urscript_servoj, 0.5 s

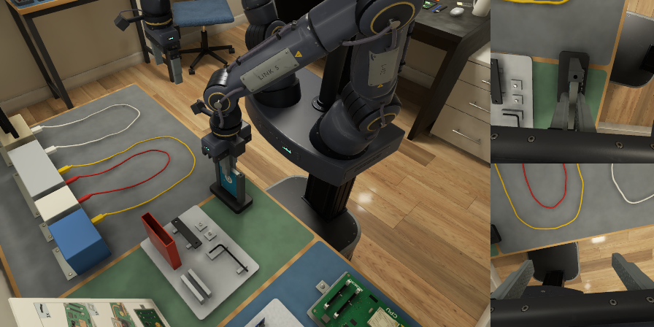R joints -3 9 10 103 -22 74 21, 394 -207 238, 0 0 -100, 0 -100 0, 110. L joints -15 29 10 111 -30 53 -36, 397 92 109, 0 1 -100, -99 -16 0, 9. Torso joints 502. Base. Camera 671 565 699, -39 -57 -72, -82 57 -1
servoj([-0.0559, 0.1552, 0.1799, 1.8028, -0.3828, 1.2921, 0.3609]) # right
rq_move(0) # right
servoj([-0.2555, 0.5123, 0.1705, 1.9404, -0.5263, 0.9170, -0.6294]) # left
rq_move(235) # left
set_torso([0.502])
set_base([0.000, 0.000, 0.0000])

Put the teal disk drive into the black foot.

servoj([-0.0561, 0.1580, 0.1799, 1.7975, -0.3826, 1.2954, 0.3602]) # right
servoj([-0.2493, 0.5332, 0.1631, 1.9469, -0.5358, 0.8870, -0.6257]) # left
rq_move(255) # left
set_torso([0.500])
set_base([0.000, 0.000, 0.0002])
